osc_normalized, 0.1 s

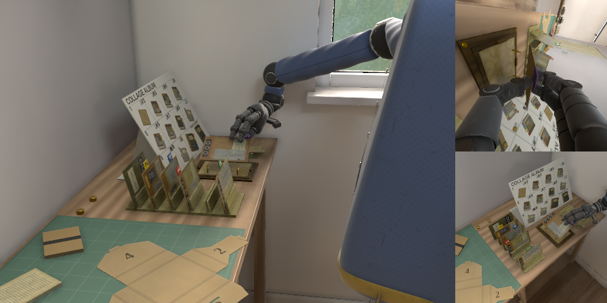R 757 -513 96, -2 96 -27, -18 26 95, 0, tips 0 -10 176, 15 10 178, -15 9 178. Base. Camera -86 861 654, 51 -79 -35, -85 -53 -2

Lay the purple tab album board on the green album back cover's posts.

[0.004, 0.005, -0.025, -0.004, 0.002, -0.005, 0.99, 0.000, 0.000, 0.000, 0.000, 0.000, 0.000, 0.000, 0.000, 0.000, 0.000, 0.000, 0.000]
